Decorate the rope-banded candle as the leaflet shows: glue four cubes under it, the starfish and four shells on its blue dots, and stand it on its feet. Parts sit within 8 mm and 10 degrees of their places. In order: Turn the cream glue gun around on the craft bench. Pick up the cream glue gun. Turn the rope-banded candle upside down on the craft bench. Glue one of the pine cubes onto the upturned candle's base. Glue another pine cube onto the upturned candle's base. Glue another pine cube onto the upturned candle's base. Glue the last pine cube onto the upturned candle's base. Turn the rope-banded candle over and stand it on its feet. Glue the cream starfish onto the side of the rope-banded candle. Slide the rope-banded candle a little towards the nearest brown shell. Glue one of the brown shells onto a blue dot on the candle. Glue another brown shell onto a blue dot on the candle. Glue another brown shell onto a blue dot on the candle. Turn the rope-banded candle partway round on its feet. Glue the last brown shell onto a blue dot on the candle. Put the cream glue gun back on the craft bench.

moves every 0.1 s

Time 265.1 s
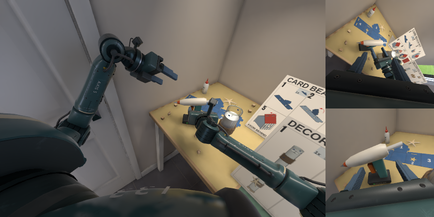C544 R542614364515541590599498484083e587589259 L505566355572562531568445451066e425591312

R496515504
R499505501499500501500
R501500500500500501500
hold
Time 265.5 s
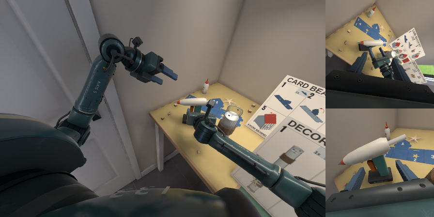C544 R542616365515542590599500484083e585590259 L505566355572562531568445451066e425591312

R500500501500500500497
R499504507500499500500
R498507514500499500496
R498509517
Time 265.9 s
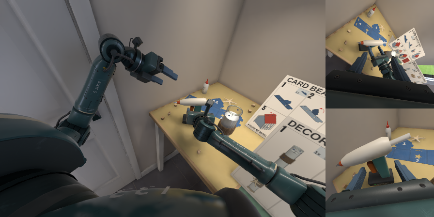C544 R541619368514542590599500485078e584589261 L505566355572562531568445451066e425591312

R498509518500499500500
R500510518
R502509518500499501496
R502508517
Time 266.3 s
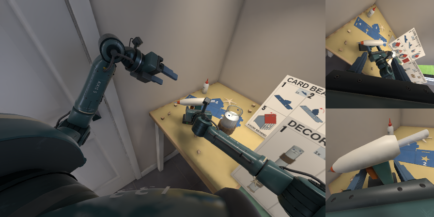C544 R541623376513542590599501486074e578588265 L505566355572562531568445451066e425591312

R502507515500500500500
R501504508
R500501503
hold
R500500500500500500478
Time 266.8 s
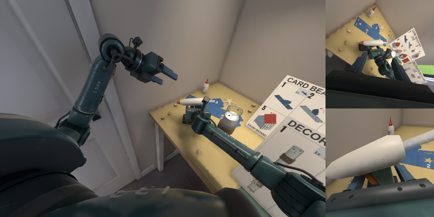C544 R542624379513542590599500486074e575587267 L505566355572562531568445451066e425591313

hold
hold
hold
hold
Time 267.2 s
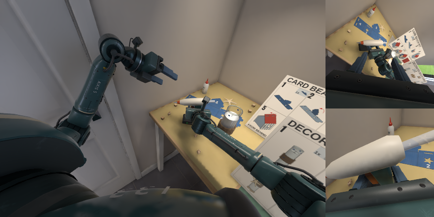C544 R542624379513542590599500486055e575587267 L505566355572562531568445451066e425591312

hold
hold
R500500499500500500496
hold
R499500500
R499500500500500501500
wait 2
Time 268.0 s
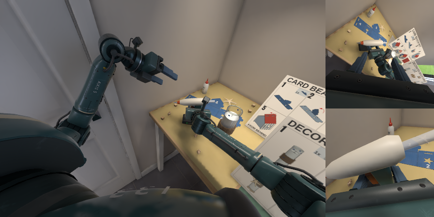C544 R542624379513542590599500486054e575587267 L505566355572562531568445451066e425591312

R500489500
R500476499500501502500
R502463496501504504500
R504458490501508507500
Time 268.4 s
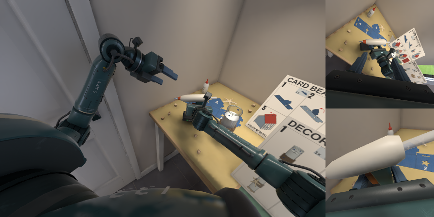C544 R542616378514542590599503483054e578585267 L505566355572562531568445451066e425591312

R507454482500509509500
R509453474497508509500
R511455468494506507500
R510456466493504505500
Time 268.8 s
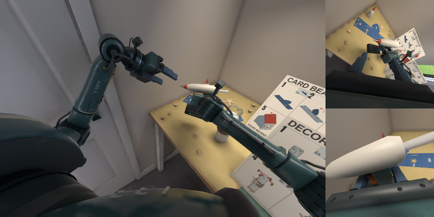C544 R545597368519548586595513472054e586582265 L505566355572562531568445451066e425591312

R510457465492502504500
R511458464491501503500e518486497
R513458465490499502500e517484498
R515458466491498501500
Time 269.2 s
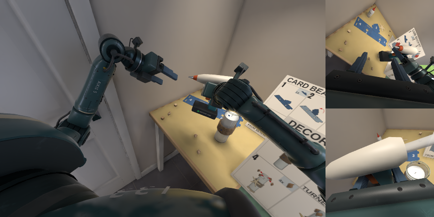C544 R550580353517559579594514469054e594576264 L505566355572562531568445451066e425591312

R519459467492498500500
R522460468493497499500
R528461470495496497500
R534463473498496496500
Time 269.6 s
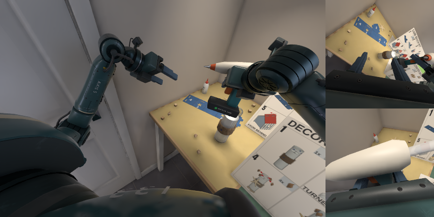C544 R559564340514567573596510472054e603567261 L505566355572562531568445451066e425591312

R540468477502496495500
R545472480507496494500e530496466
R548477483512496493500
R547481486516497493500
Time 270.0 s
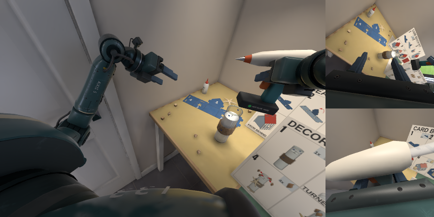C544 R578552332515558580598504479054e615565247 L505567355572562531568445451066e425591312

R537486490515498494500
R525490494512499495500
R512495497
hold
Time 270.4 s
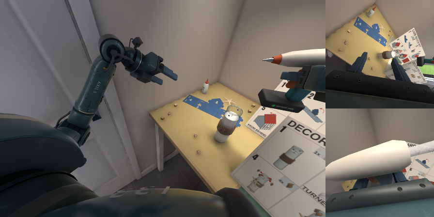C544 R590548329517543589598500481054e622567233 L505567355572562531568445451066e425591312

hold
hold
L512510499505505497500
L525520498510510493504
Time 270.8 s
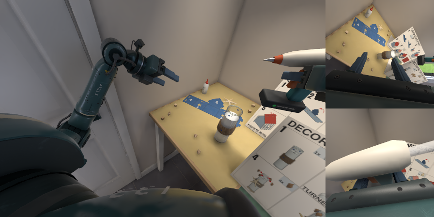C544 R590548329517543589598500481054e622567233 L508569355575558531564446445066e425592311

R500500500501500500500 L535529496514515489500
L540533496517517488509
L542535495519518487500
L542535494519518487511
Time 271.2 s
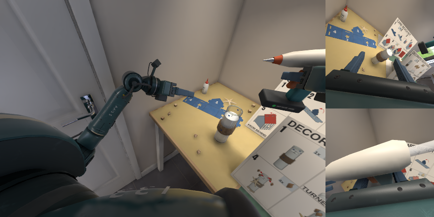C544 R590548329517542589598501481054e622567233 L525583353590537522538454420083e429604300

L541535493518518487500e520519480
L541535493518519487511e526515486
R500499500 L542535493519519487500e532511491
L540535493519518487500e537507496
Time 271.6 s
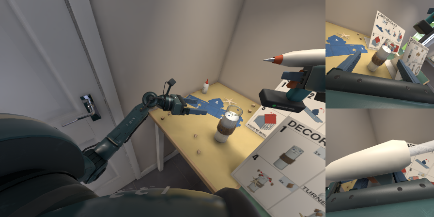C544 R590548329517542589598501481054e622567233 L542597351599516503507473404098e440610294

L539535493519518487500e542503501
L537533493518517488500e545497506
L530527494515514490500
L522520495511510493500
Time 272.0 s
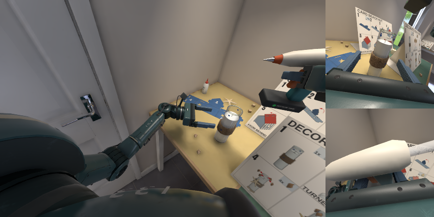C544 R590548329517542589598501481054e622567233 L557610348598501482482496402098e457609296

L511511498506505496500
L503504499
hold
hold
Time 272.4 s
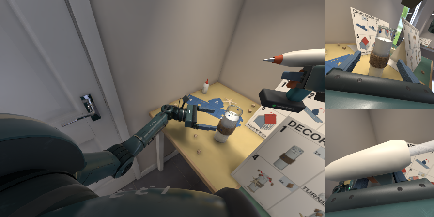C544 R590548329517542589598501481054e622567233 L558612348598500479479500402098e462608297

L508509497
L516516494500500500497
L522519493
L523518494500500501497
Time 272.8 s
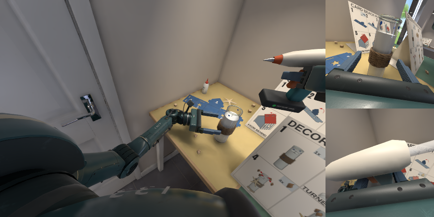C544 R590548329517542589598501481054e622567233 L565618346598499479479500402092e466607297

L525515493
L526511493
L525507493
L522504495
